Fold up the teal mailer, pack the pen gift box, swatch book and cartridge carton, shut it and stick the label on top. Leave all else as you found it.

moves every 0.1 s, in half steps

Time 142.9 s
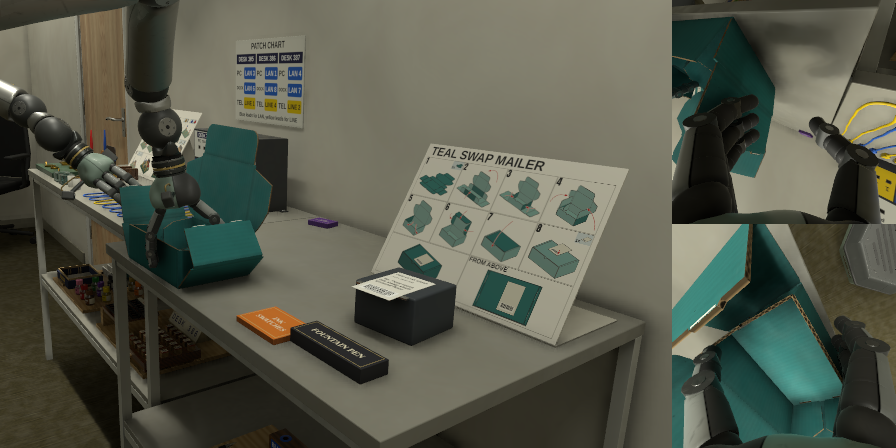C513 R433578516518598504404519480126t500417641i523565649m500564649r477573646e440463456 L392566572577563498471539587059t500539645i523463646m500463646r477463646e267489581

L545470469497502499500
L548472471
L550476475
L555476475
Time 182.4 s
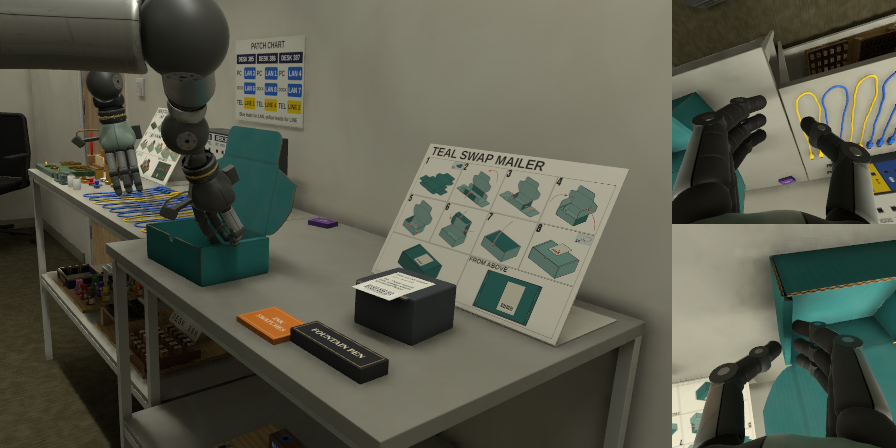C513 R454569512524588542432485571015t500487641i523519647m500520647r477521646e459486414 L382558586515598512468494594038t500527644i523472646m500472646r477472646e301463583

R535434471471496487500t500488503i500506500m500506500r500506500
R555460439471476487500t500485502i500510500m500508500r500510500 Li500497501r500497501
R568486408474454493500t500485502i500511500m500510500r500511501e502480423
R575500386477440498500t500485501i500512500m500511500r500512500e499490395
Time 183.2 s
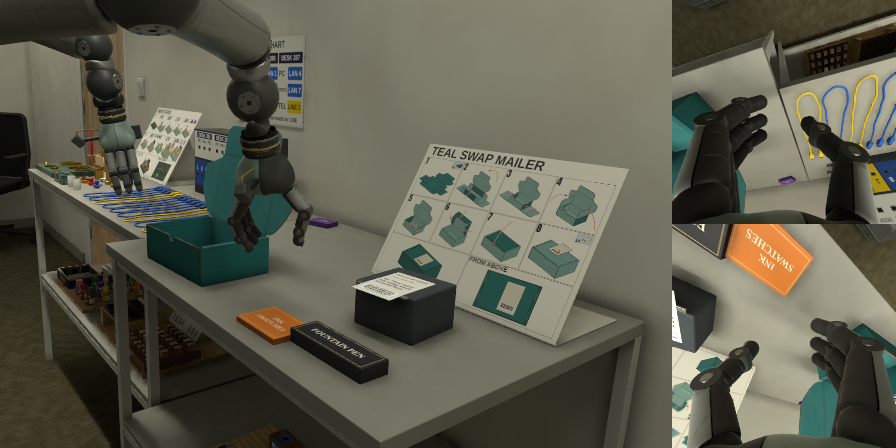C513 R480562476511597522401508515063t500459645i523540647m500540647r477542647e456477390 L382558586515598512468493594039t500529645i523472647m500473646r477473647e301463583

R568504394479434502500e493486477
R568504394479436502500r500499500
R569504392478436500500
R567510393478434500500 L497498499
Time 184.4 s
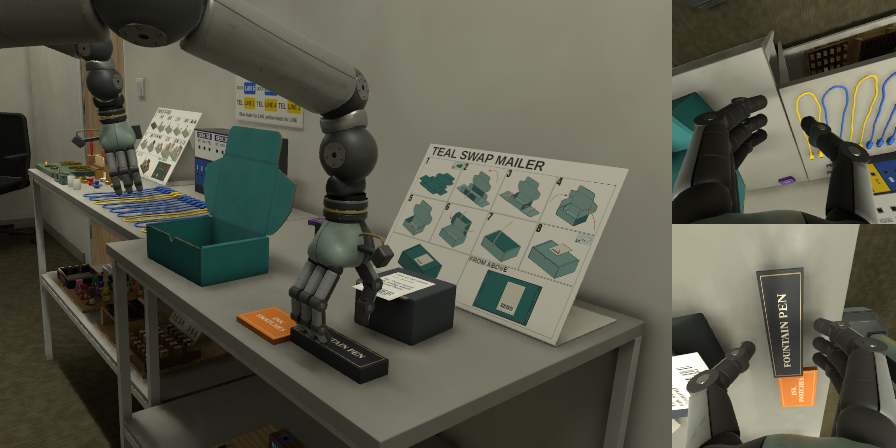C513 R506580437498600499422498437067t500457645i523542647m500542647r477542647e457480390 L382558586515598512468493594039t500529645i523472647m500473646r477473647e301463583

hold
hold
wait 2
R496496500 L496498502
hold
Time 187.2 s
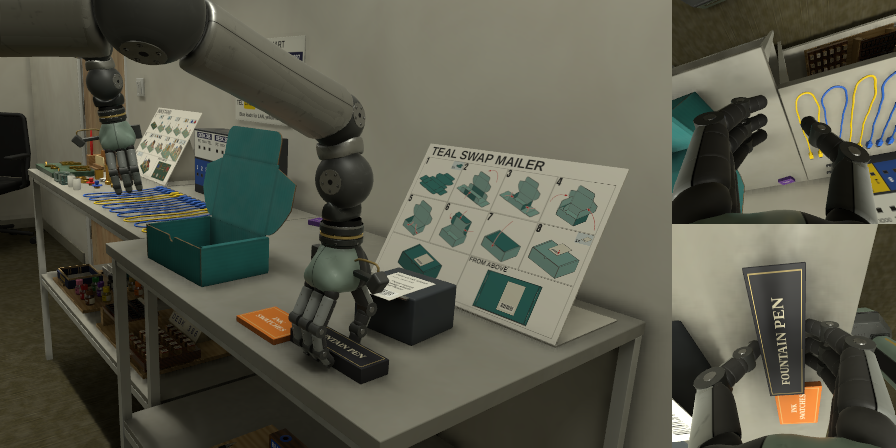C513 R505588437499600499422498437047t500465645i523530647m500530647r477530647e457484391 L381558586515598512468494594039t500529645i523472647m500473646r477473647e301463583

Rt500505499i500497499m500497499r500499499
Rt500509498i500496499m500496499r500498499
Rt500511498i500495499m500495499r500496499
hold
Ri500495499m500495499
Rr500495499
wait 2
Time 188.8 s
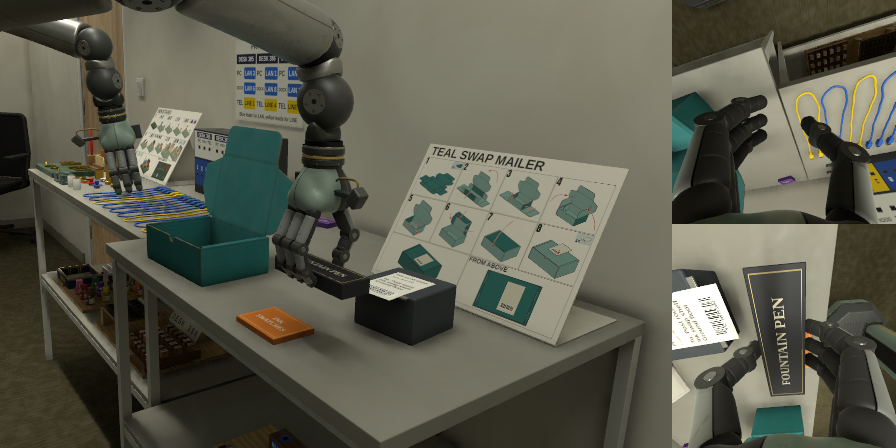C513 R496564451499600499423499437045t500467645i523530647m500530647r477530647e456471393 L381558586515598512468493594039t500529645i523472647m500473646r477473647e301463583

R429498600501498502500
R429498600501498502500
R428498601
R429498603500498500500e496484589
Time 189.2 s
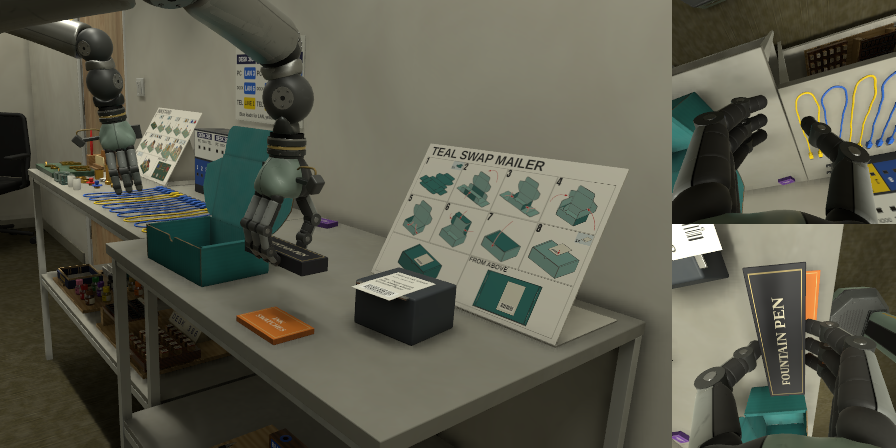C513 R481564473498600499423498436045t500467645i523530647m500530647r477530647e457469407 L381558586515598512468493594039t500529645i523472647m500473646r477473647e301463583

R431498599e490482592
R431496599500498500500e487490589
R429498600e484502593
R430498602503498501500e479504596
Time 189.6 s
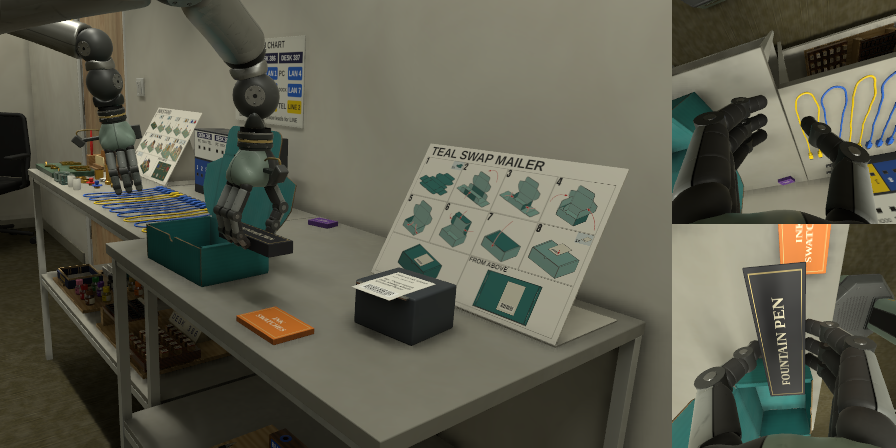C513 R466564494499600498424498435045t500467645i523530647m500530647r477530647e454466427 L381558587515598512468494594039t500529645i523472647m500473646r477473647e301463583

R429498600503498501500
R430498598500498500500
R431496599500498500500
R431498599
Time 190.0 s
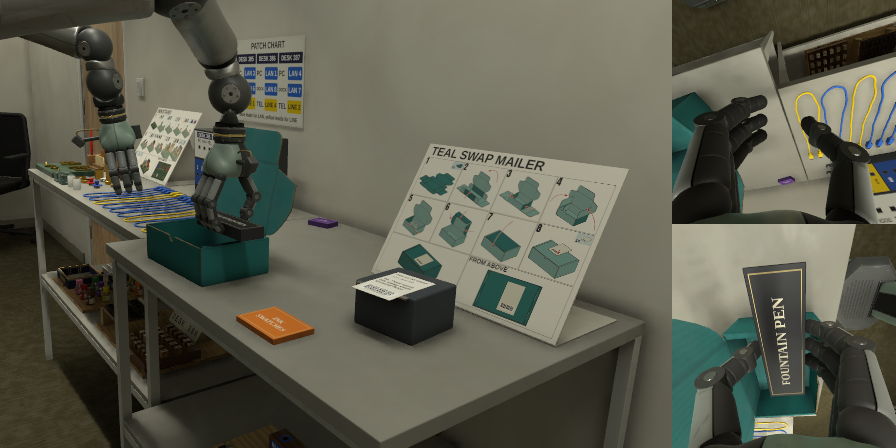C513 R451564517498600498425498434045t500467645i523530647m500530647r477530647e447468447 L381558587515598512468494594039t500529645i523472647m500473646r477473647e301463583

R433498594502498499500e438498596
R438498587e433494589
R454496565502498499500
R471498539
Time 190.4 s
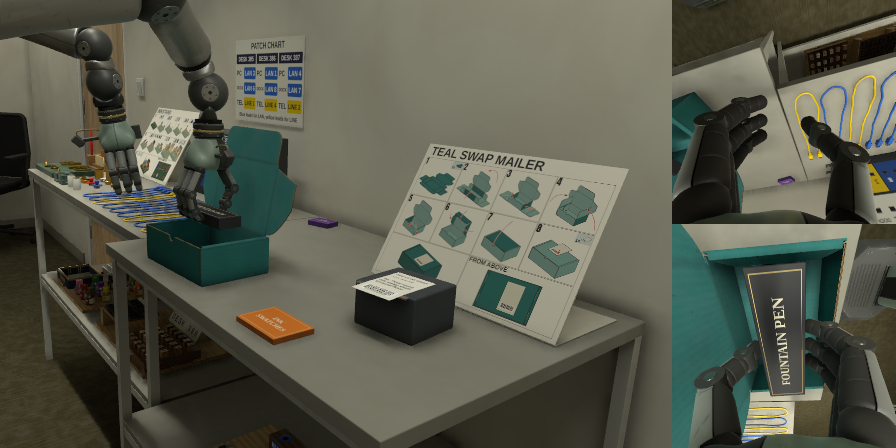C513 R439564536499600499426498433045t500467645i523530647m500530647r477530647e434468465 L381558587515598512468494594039t500529645i523472647m500473646r477473647e301463583

R487498518
hold
R500498496
hold
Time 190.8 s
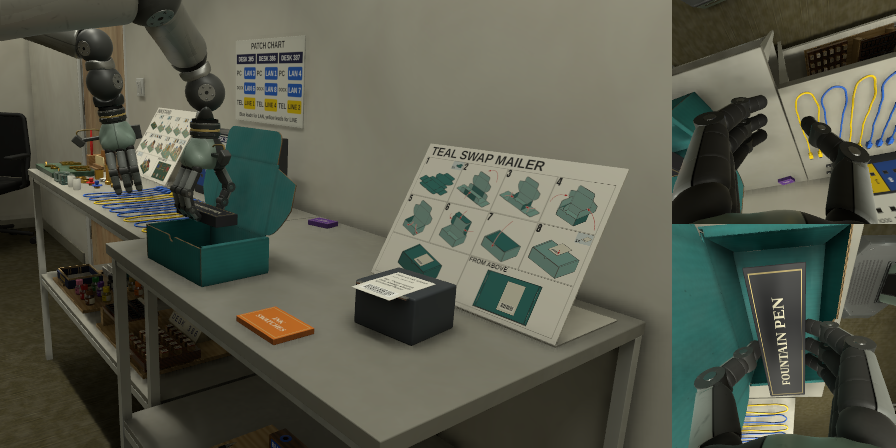C513 R437564538499600499426498433045t500467645i523530647m500530647r477530647e432468467 L381558587515598512468494594039t500529645i523472647m500473646r477473647e301463583

hold
hold
R500498496
R501498493
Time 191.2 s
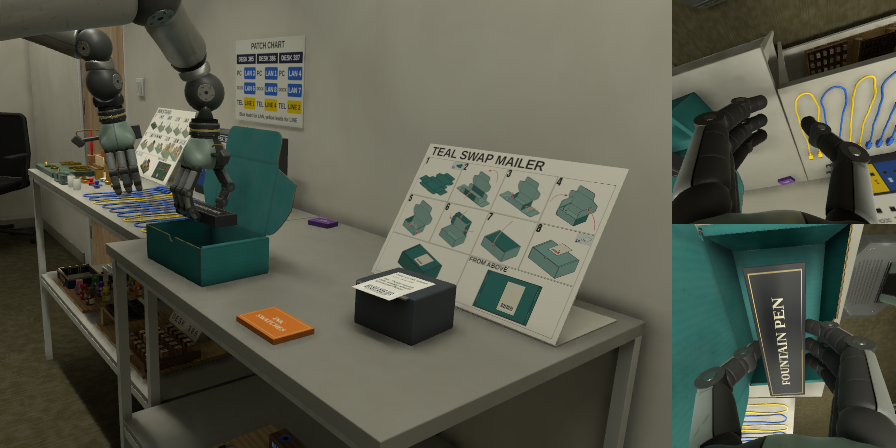C513 R437564538499600499426499433045t500467645i523530647m500530647r477530647e432468467 L381558587515598512468494594039t500529645i523472647m500473646r477473647e301463583

hold
hold
hold
R498526496
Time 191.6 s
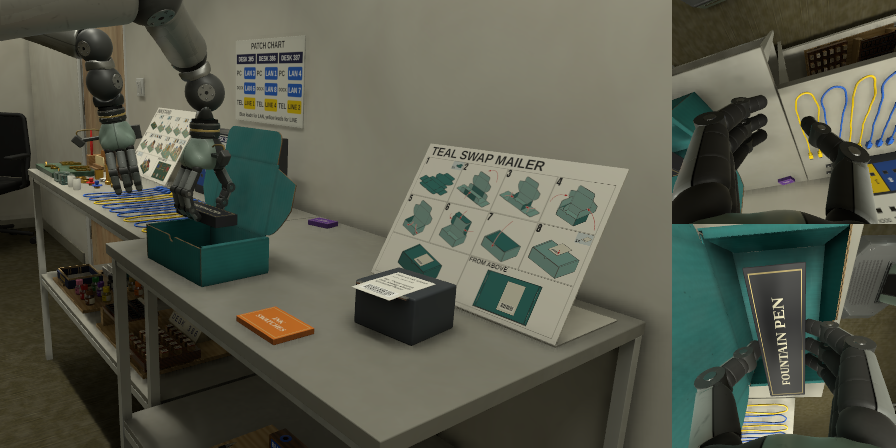C513 R437564538499600499426499433045t500467645i523530647m500530647r477530647e432468467 L381558587515598512468494594039t500529645i523472647m500473646r477473647e301463583

R498556496
R500574496
R501572497
R499564498
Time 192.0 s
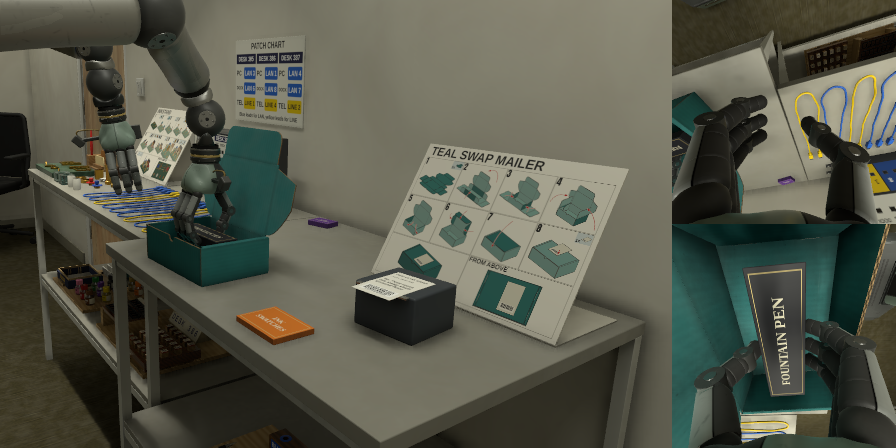C513 R437578538499600499426498433045t500467645i523530647m500530647r477530647e433477469 L381558587515598512468494594039t500529645i523472647m500473646r477473647e301463583

R498552496
R500538496
R500524496t500507499i500496499m500496499r500497500
R501512497t500502500i500499500m500499500r500499500
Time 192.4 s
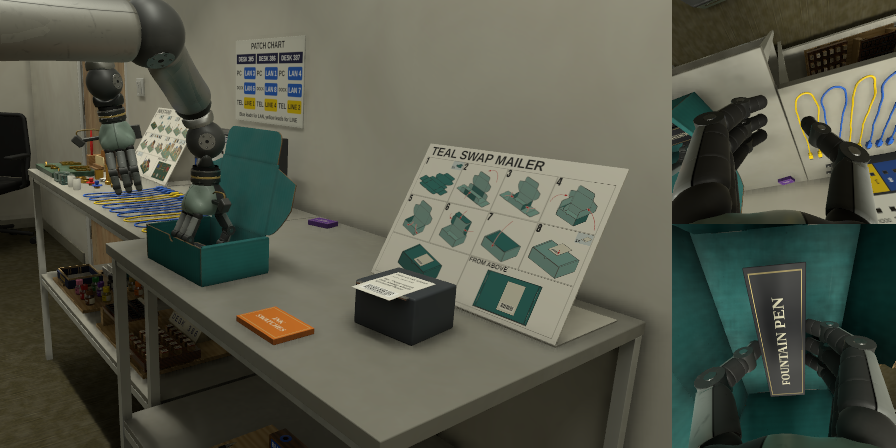C513 R437587538499600499426498433046t500467645i523530647m500530647r477530647e432483470 L381558587515598512468494594039t500529645i523472647m500473646r477473647e301463583

Rt500499500i500501500m500501500r500501500
R498498496
Rt500499500i500501500m500501500r500501500
Rt500499500i500501500m500501500r500501500
Rt500497500i500503500m500503500r500503500
Rt500495500i500506500m500506500r500505500
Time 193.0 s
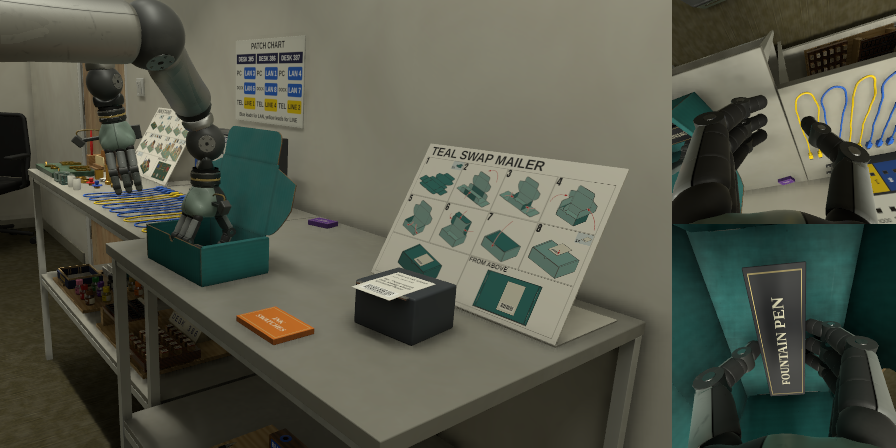C513 R437588538499600499426499433050t500464645i523532647m500532647r477532647e432484470 L381558587515598512468494594039t500529645i523472647m500473646r477473647e301463583

Ri500505500m500505500
Rt500498500
hold
Rt500501500
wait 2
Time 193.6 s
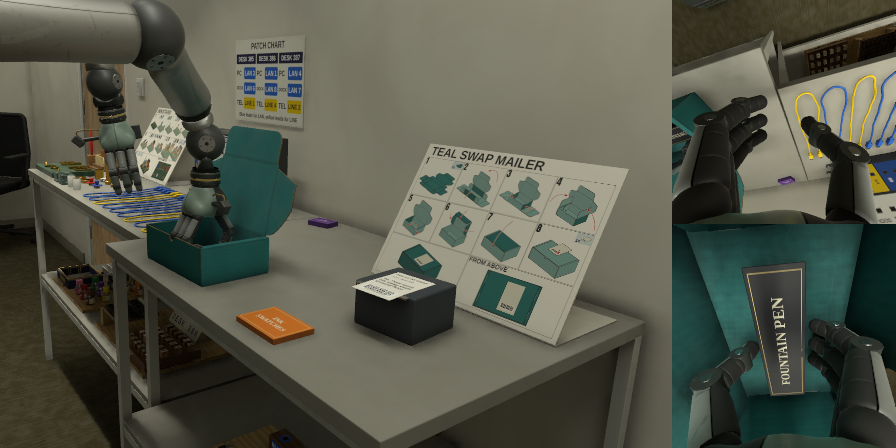C513 R437588538499600499426499433058t500461645i523536647m500537647r477536647e432484470 L381558587515598512468494594039t500529645i523472647m500473646r477473647e301463583

R498470496
R498440496
R501416497
R502412490t500499500i500502500m500502500r500502500
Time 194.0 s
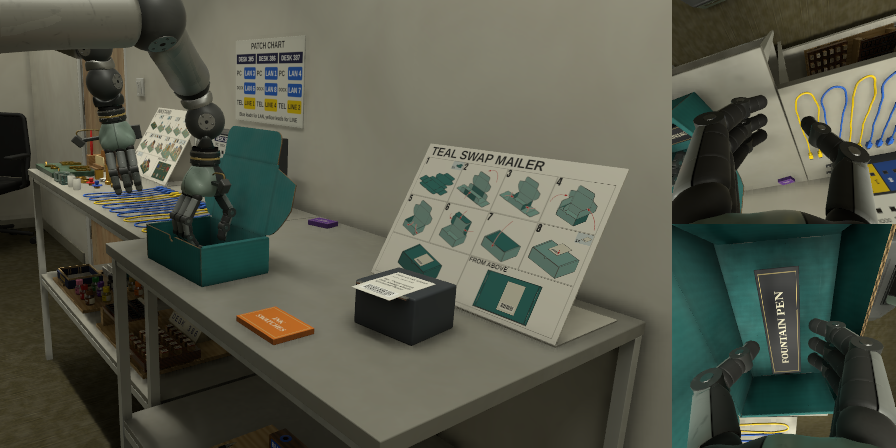C513 R437575538499600499426499433057t500461645i523536647m500537647r477536647e433477469 L381558587515598512468494594039t500529645i523472647m500473646r477473647e301463583

R513416469t500495500i500505500m500505500r500505500
R531436442t500492500i500509500m500508500r500509500e532452448
R548464413499502503500t500489500i500511500m500511500r500511500e546464428
R557488395t500488500i500512500m500512500r500512500
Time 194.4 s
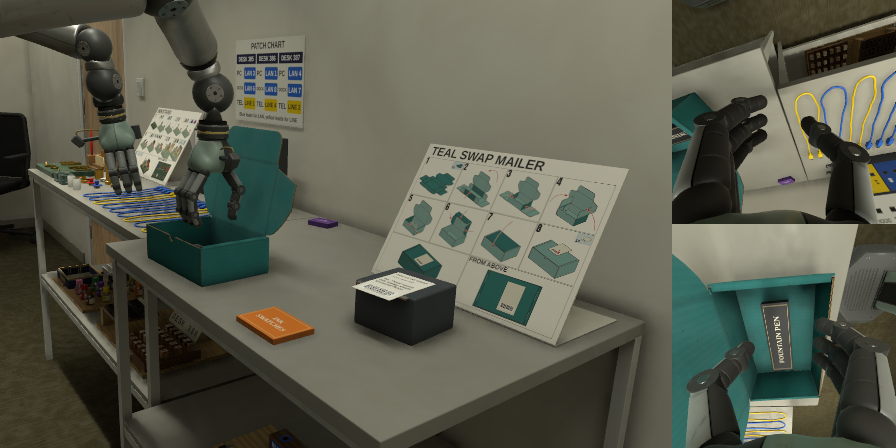C513 R445564524498600499425498433074t500454645i523546647m500545647r477545647e440466457 L381558587515598512468494594039t500529645i523472647m500473646r477473647e301463583

R562498386500502500500t500488500i500511500m500511500r500511500
R563498385
R562498386500504500500i500504499m500504499
R560498387
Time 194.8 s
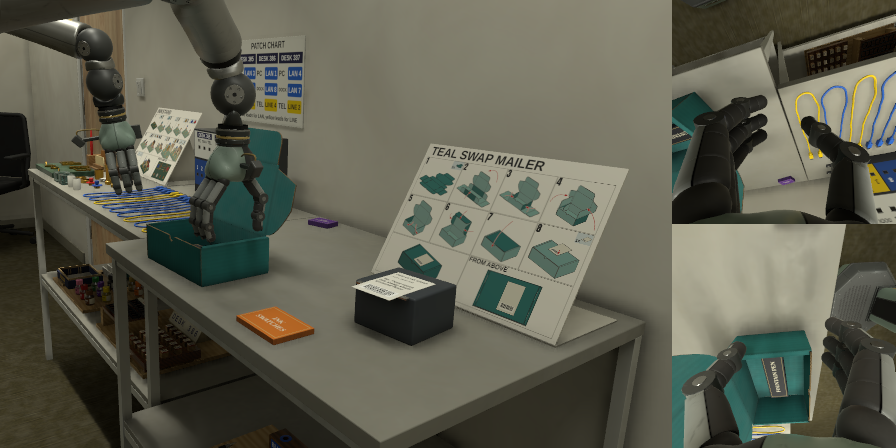C513 R458563500498600500424499435092t500445645i523554647m500554647r477554647e451464434 L381558587515598512468494594039t500529645i523472647m500473646r477473647e301463583

R561500389
R561500389497502499500e514496412
R563498388e508494413
R561500389500502500500e504500415
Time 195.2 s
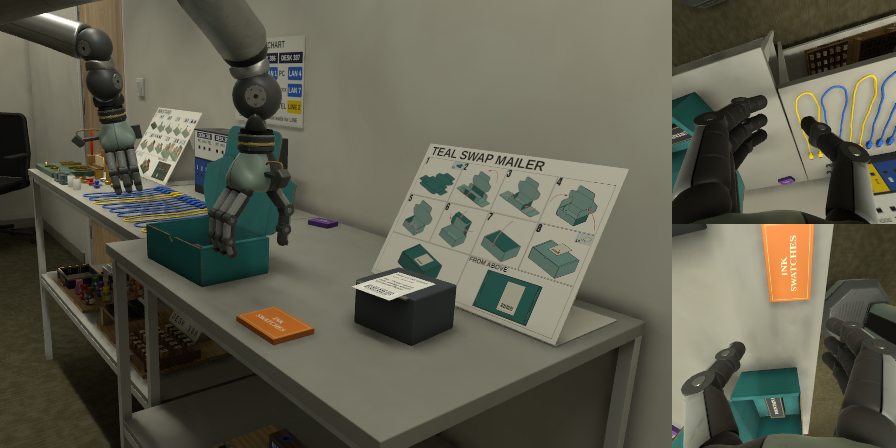C513 R472564476499600499423498436093t500444645i523555646m500555646r477554647e455464413 L381558587515598512468494594039t500529645i523472647m500473646r477473647e301463583

R555516396500502500500
R547534411
R532558444
R513572478500502500500e511550499
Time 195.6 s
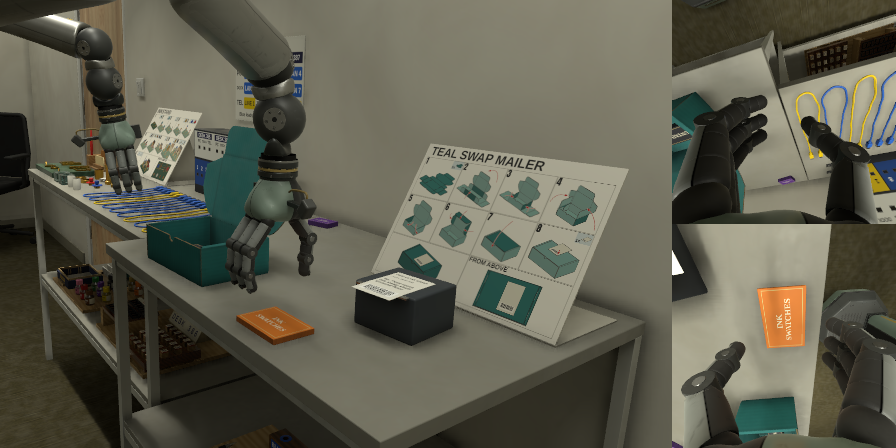C513 R481573461498600499423498436093t500444645i523555646m500555646r477554647e456468399 L381558586515598512468493594039t500529645i523472647m500473646r477473647e301463583

R501570493e511550508
R497550499
R497526499
R497508499
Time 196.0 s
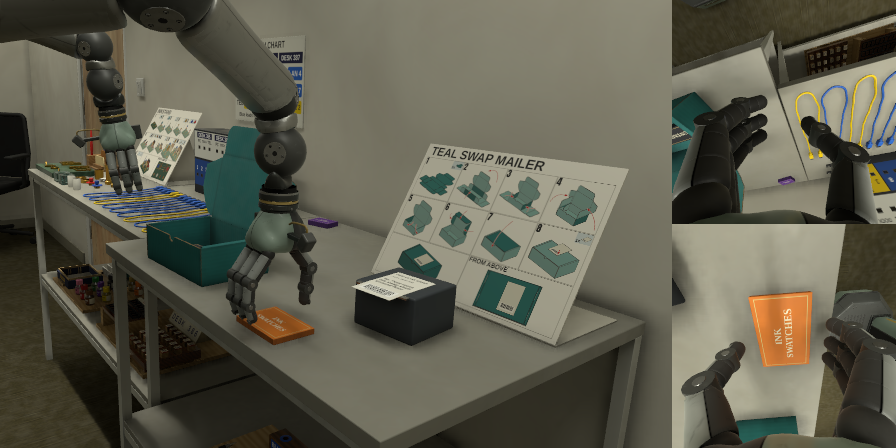C513 R481583461498600499423498437093t500444645i523555646m500555646r477554647e458476400 L381558587515598512468494594039t500529645i523472647m500473646r477473647e301463583

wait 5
R498498501
hold
hold
hold
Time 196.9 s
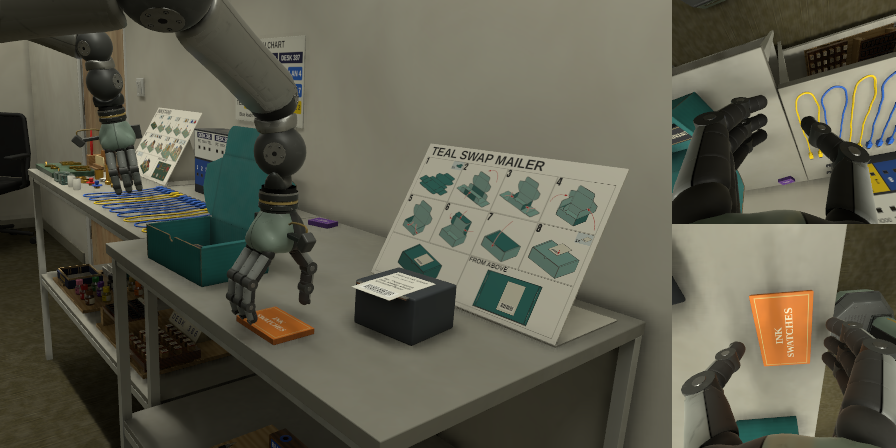C513 R481583461498600499422498437093t500444645i523555646m500555646r477554647e458476400 L381558586515598512468494594039t500529645i523472647m500473646r477473647e301463583

R496516500
R496532500
R497534499
R497528499
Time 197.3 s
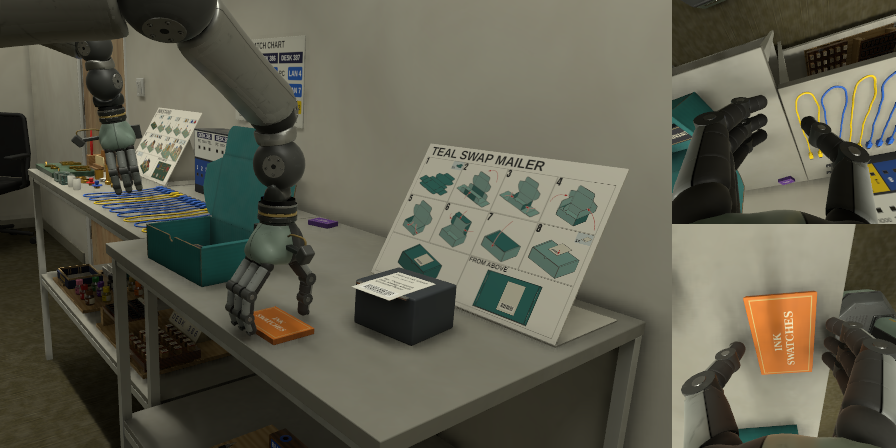C513 R481588461498600499422498437093t500444645i523555646m500555646r477554647e458478401 L381558586515598512468494594039t500529645i523472647m500473646r477473647e301463583

R497514499
R496506497
hold
hold
R496504497i500500501
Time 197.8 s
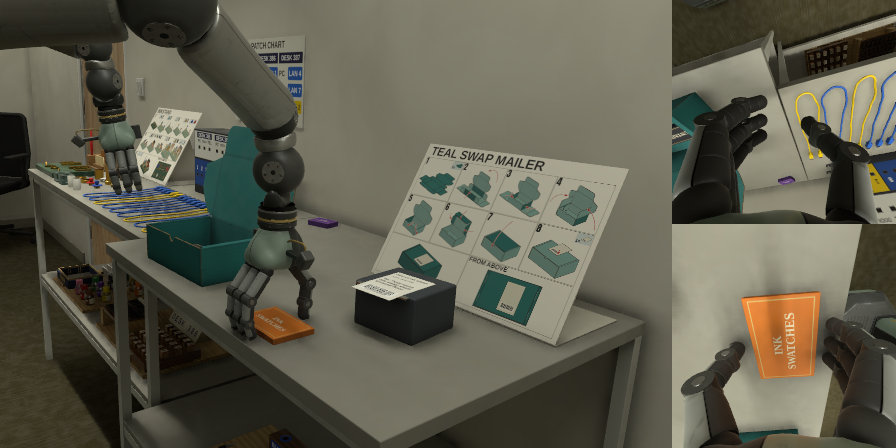C513 R481589461498600499423498437093t500444645i523555646m500555646r477555647e458479402 L381558586515598512468494594039t500529645i523472647m500473646r477473647e301463583

R496502497t500503500i500497501m500498501r500499500
Rt500506500i500494500m500494500r500495500 L499498498
Rt500505500i500495500
Ri500495500r500495500
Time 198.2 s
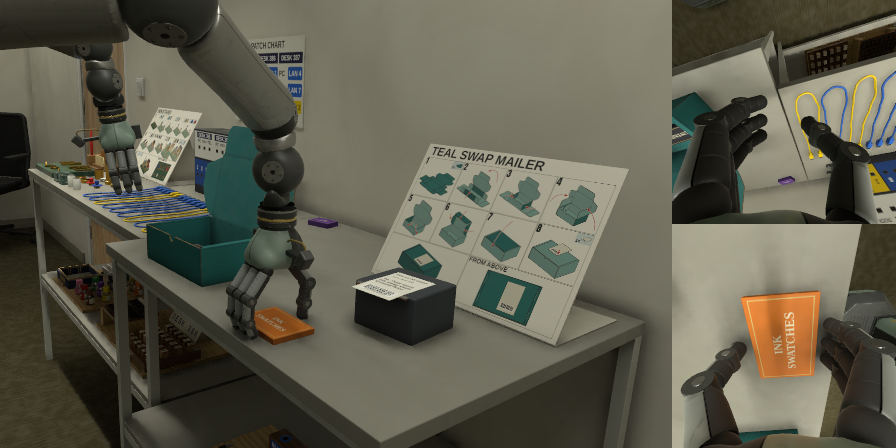C513 R480589461498600499423498437086t500446645i523551646m500550646r477551647e458479402 L381558586515598512468494594039t500529645i523472647m500473646r477473647e301463583

R498502496i500494500m500495500r500495500
Rt500503500m500494500r500495500
Rt500504500i500494500r500495500
Rt500504500i500494500m500494500r500495500
Rt500505500i500494500m500494500r500495500
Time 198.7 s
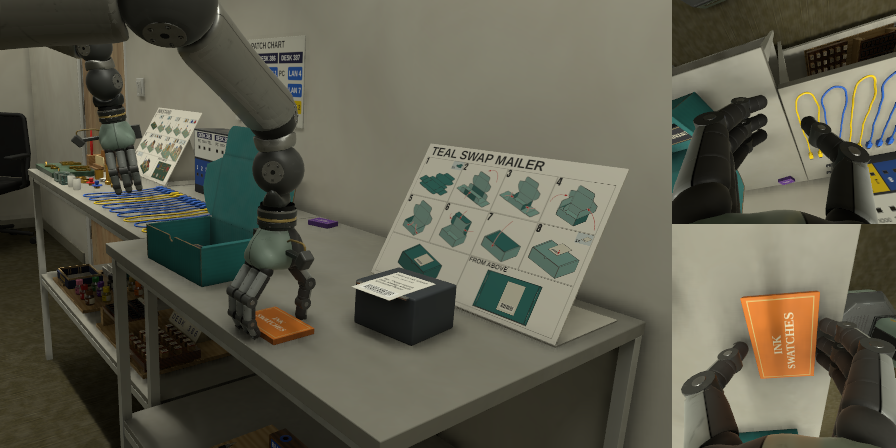C513 R480589461498600499423498437079t500448645i523547646m500545646r477546646e458479402 L381558586515598512468494594039t500529645i523472647m500473646r477473647e301463583

Rt500505500i500494500r500495500
Rt500505500i500494500m500495500r500495500
Rt500505500m500495500r500495500
Rt500500501i500494500m500500501r500495500
Rr500495500
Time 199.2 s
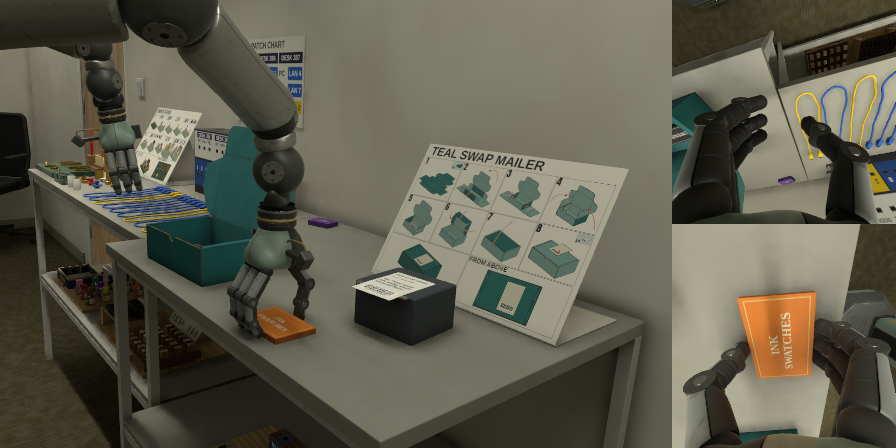C513 R480589461498600499423498437073t500451645i523541646m500542646r477541646e458479402 L381558586515598512468494594039t500529645i523472647m500473646r477473647e301463583

Rt500503500i500499500m500499500r500499500
Rt500508500m500497500
Rt500512499i500498500m500495500r500498500
Rm500494500r500497500
Ri500495500r500495500
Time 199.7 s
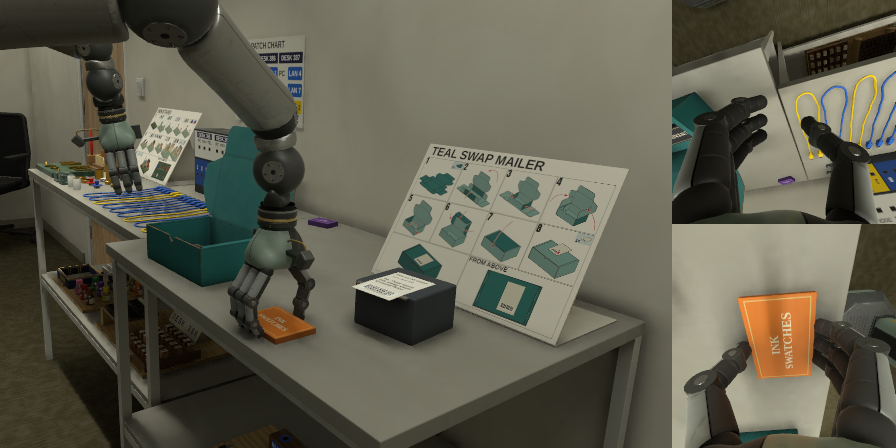C513 R480589461498600499423498437071t500453645i523542646m500542646r477541647e458479402 L381558586515598512468494594039t500529645i523472647m500473646r477473647e301463583

Ri500494500m500493500r500494500
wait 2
R499478498
R499452498
R497422499
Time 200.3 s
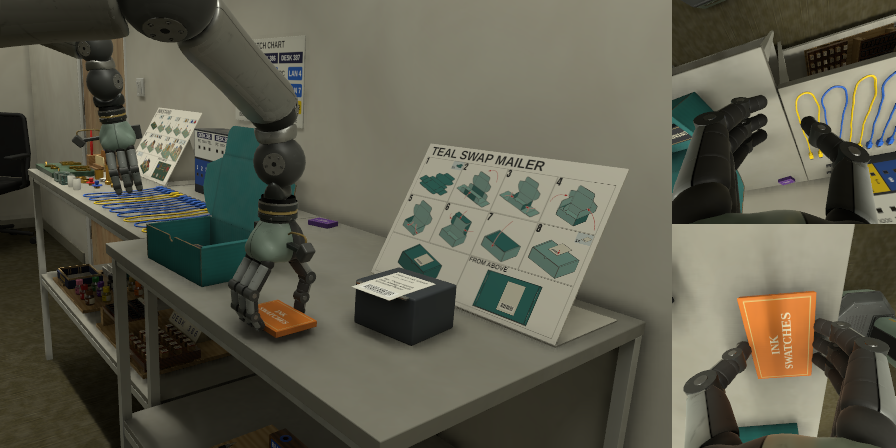C513 R481585461498600499423498437071t500452645i523541646m500541647r477541647e458477400 L382558587515598512468494594039t500529645i523472647m500473646r477473647e301463583

R493402504499504498500
R481402525500516500500
R466418553500530500500e496462536
R454450581500544500500e499476565
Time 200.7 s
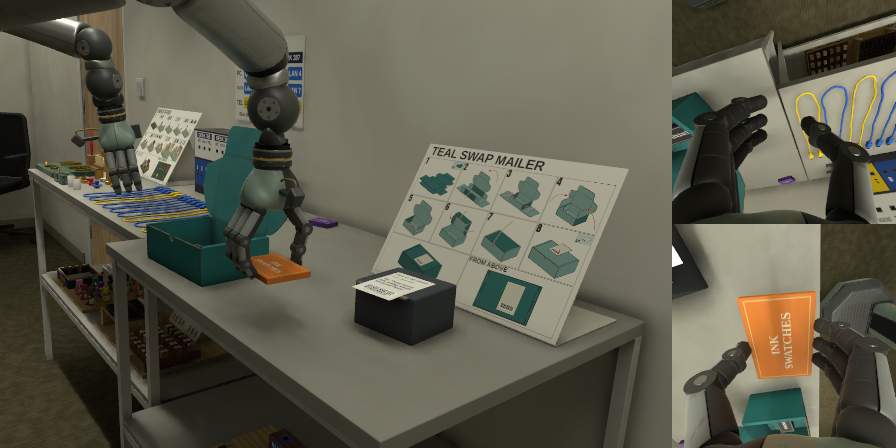C513 R477566467498600500416499446071t500452645i523541646m500541647r477541647e456468401 L381558586515598512468493594039t500529645i523472647m500473646r477473647e301463583

R445482597500554500500e501496582
R439500602499558503500e497502593
R440500604501560502500e489492599
R439498602501560502500e485498599
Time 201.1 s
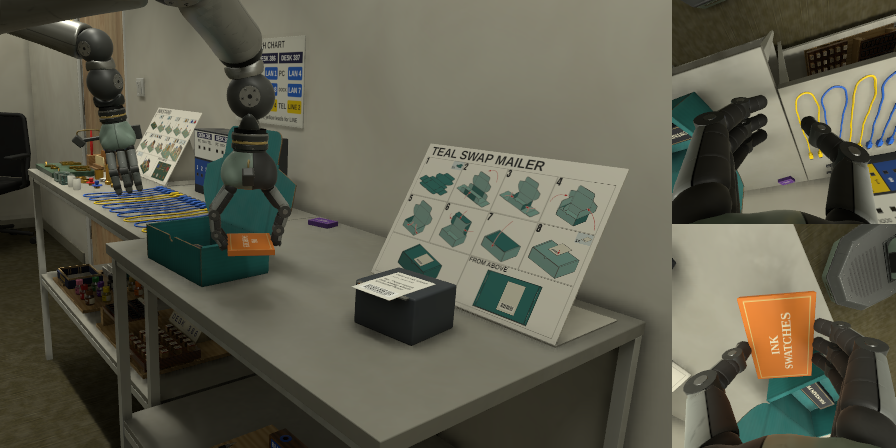C513 R465564489498600500401498485071t500452645i523541646m500541647r477541647e455467420 L381558587515598512468494594039t500529645i523472647m500473646r477473647e301463583

R439496602500558500500e480506599
R439498602500558500500e471500599
R441498601503560501500e465502600
R442498603503560501500e462512598
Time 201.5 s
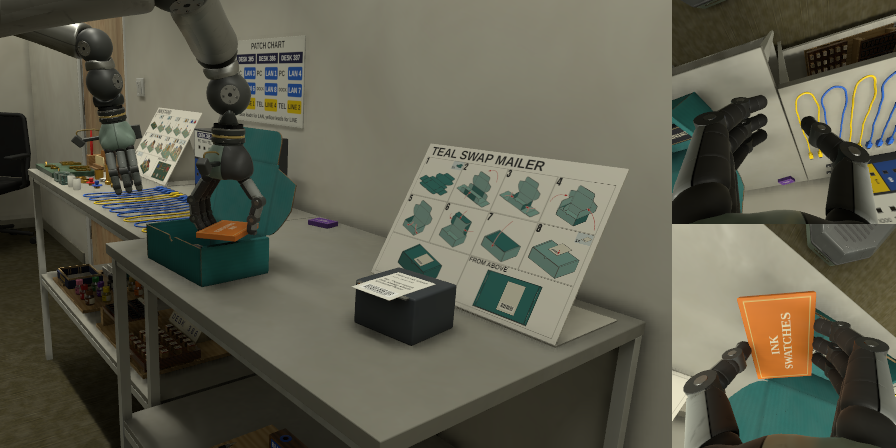C513 R452564511498600500404498529071t500452645i523541646m500541647r477541647e450467440 L381558587515598512468494594039t500529645i523472647m500473646r477473647e301463583

R440498599501558502500e451506598
R442500594500556500500e445510595
R448498589502552499500e442516589
R460498567502540499500e451512567
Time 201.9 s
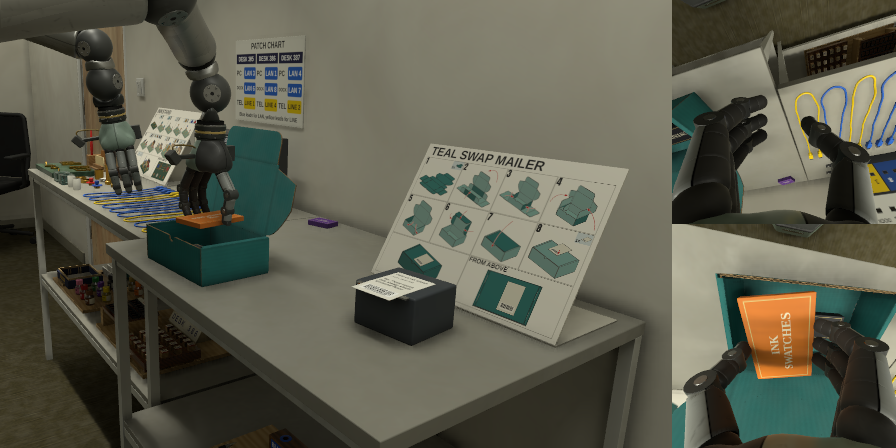C513 R440564533499600501424499565071t500452645i523541646m500541647r477541647e438469460 L381558587515598512468494594039t500529645i523472647m500473646r477473647e301463583

R474498542502526499500e462504546
R488498517500512500500e477500525
R498498501501504502500
R500498496503500501500
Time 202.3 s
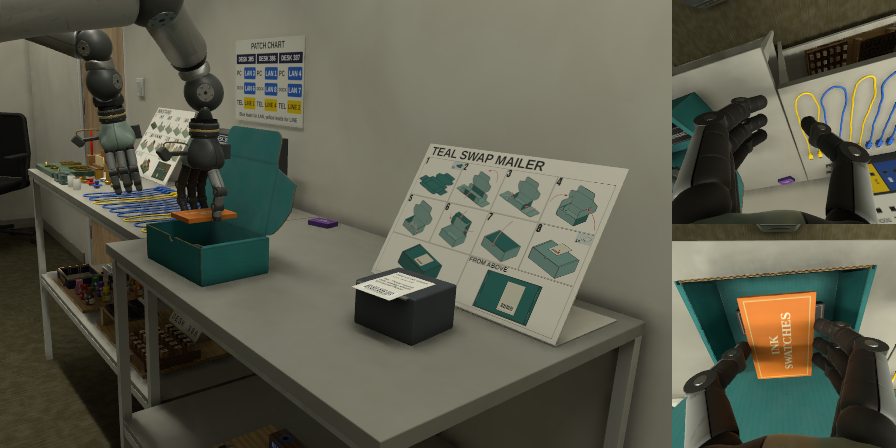C513 R437564539499600501433499574071t500452645i523541646m500541647r477541647e433469466 L381558587515598512468494594039t500529645i523472647m500473646r477473647e301463583

R500498496
hold
hold
hold
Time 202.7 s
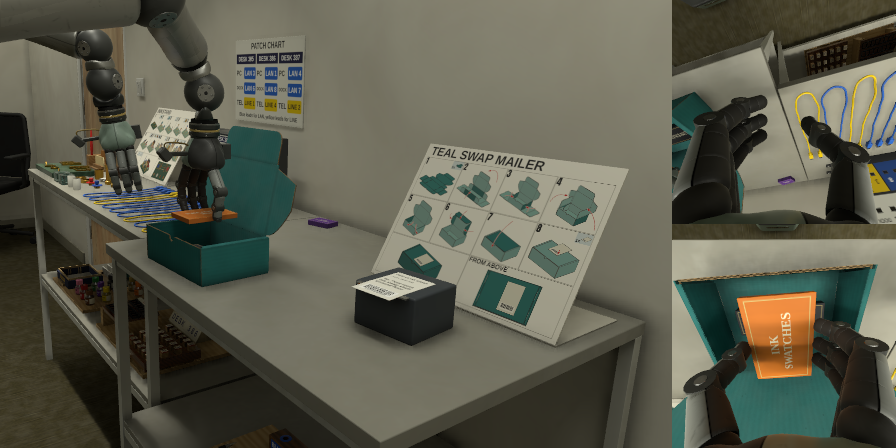C513 R437564539499600502433498574071t500452645i523541646m500541647r477541647e434469466 L381558587515598512468494594039t500529645i523472647m500473646r477473647e301463583

R500498496
R501498493
hold
hold
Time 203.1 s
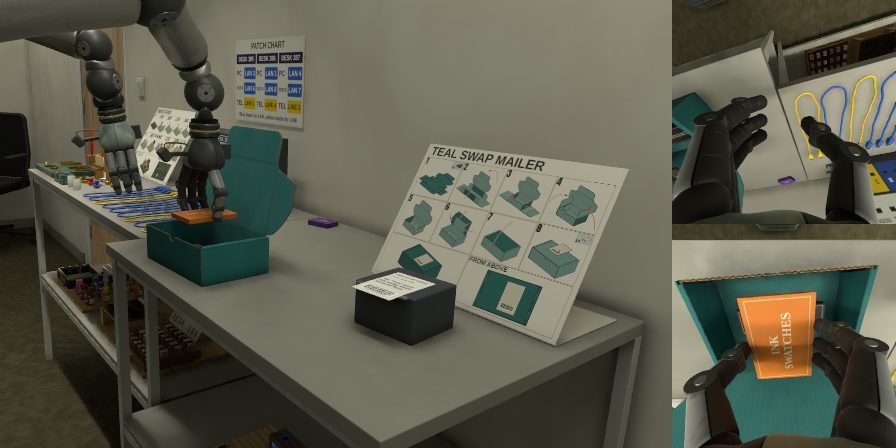C513 R437564538499600502433498574071t500452645i523541646m500541647r477541647e434469465 L381558587515598512468494594039t500529645i523472647m500473646r477473647e301463583

hold
R498532496
R498566496
R500578496
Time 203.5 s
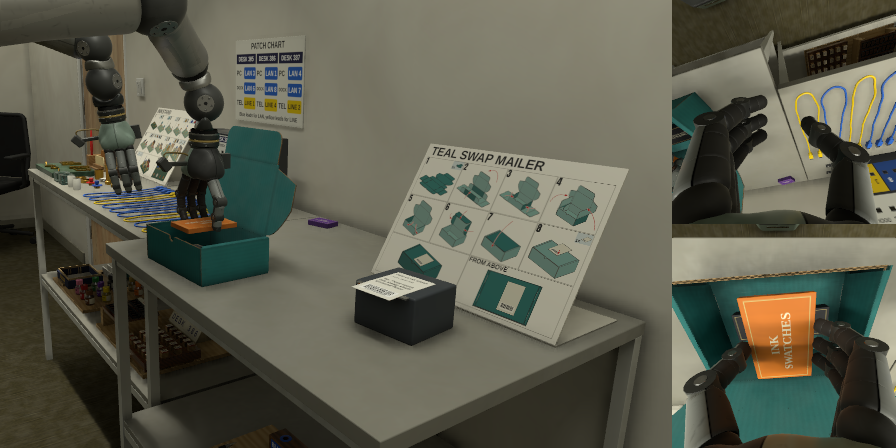C513 R437571538499600502432498574071t500452645i523541646m500541647r477541647e434473466 L381558587515598512468494594039t500529645i523472647m500473646r477473647e301463583

R501568497
R499550498
R498530496t500508500i500496500m500496500r500496500
R500514496t500503500i500499500m500499500r500499500
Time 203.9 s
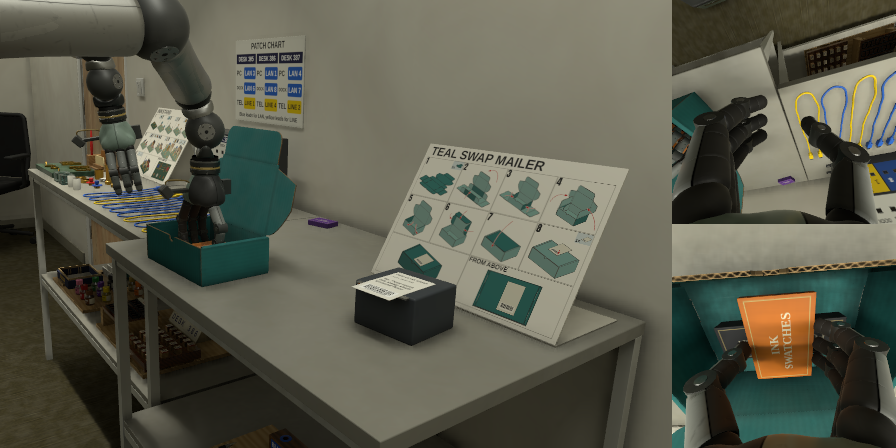C513 R437582538499600502432498574071t500452645i523541646m500541647r477541647e434481468 L381558587515598512468494594039t500529645i523472647m500473646r477473647e301463583

Rt500499500i500501500m500501500r500501500
hold
Rt500499500i500501500m500501500r500501500
Rt500499500i500501500m500501500r500501500
R498498496500502500500t500496500i500503500m500503500r500503500
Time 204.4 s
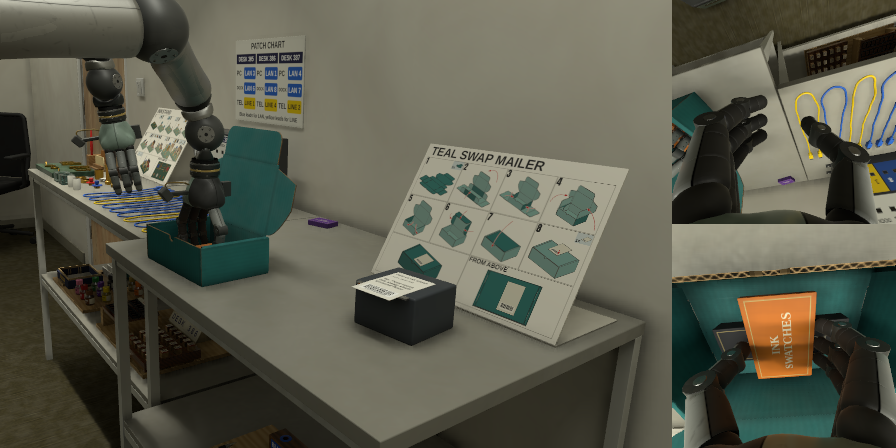C513 R437583538499600502433498574074t500451644i523543646m500543647r477543647e434481468 L381558587515598512468494594039t500529645i523472647m500473646r477473647e301463583

Rt500494500i500506500m500506500r500507500
R498498496500500500500t500495500i500506500m500506500r500506500
Rt500499500
Rt500502500
R501498497
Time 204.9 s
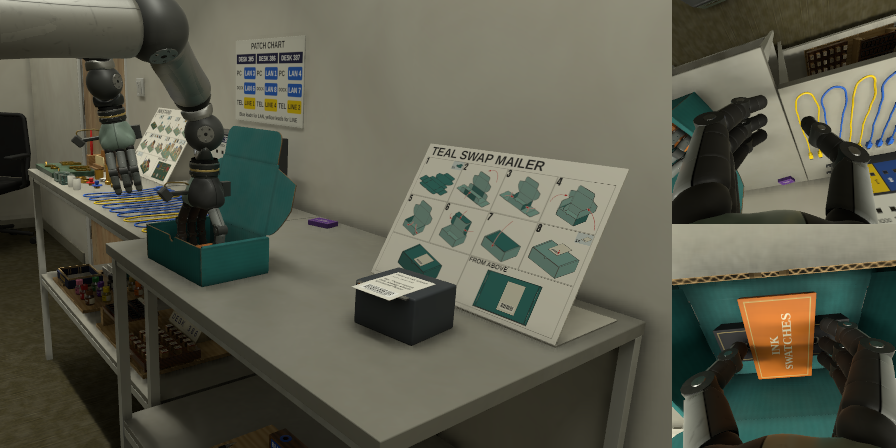C513 R437583538499600501433499574084t500447645i523549646m500548647r477548647e434481468 L381558587515598512468494594039t500529645i523472647m500473646r477473647e301463583

hold
hold
hold
R498472496 L481498516500490500500t500503500i500497500m500496500r500497500
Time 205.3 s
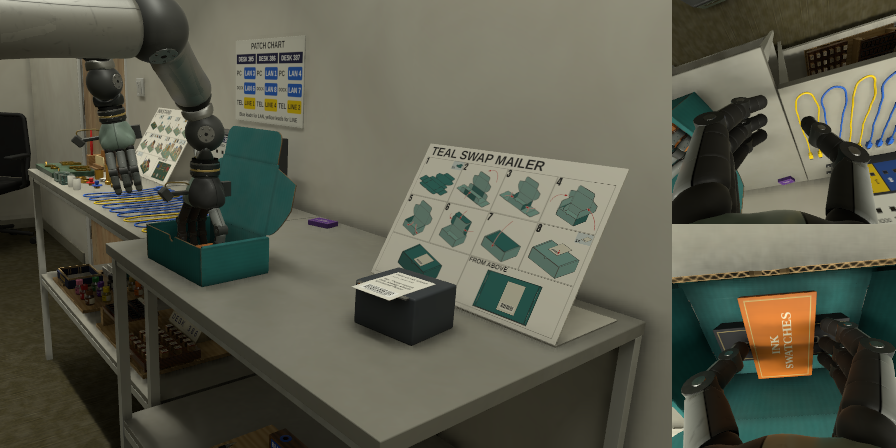C513 R437583538499600501433499574082t500448645i523549646m500549647r477549647e434481468 L381558587515598512467494594039t500529645i523472647m500473646r477473647e301463583

R498444496 L463500538500478500500t500507500i500493500m500493500r500493500
R500420496e496450496 L445500556499470498500t500510500i500490500m500490500r500490500
R503414487500498500500t500503500i500498500m500499500r500499500 L436502568497464499500t500512500i500489500m500489500r500488500
R521430456503494496500t500507500i500494500m500495500r500495500 L429502573497460499500t500513500i500488500m500488500r500488500
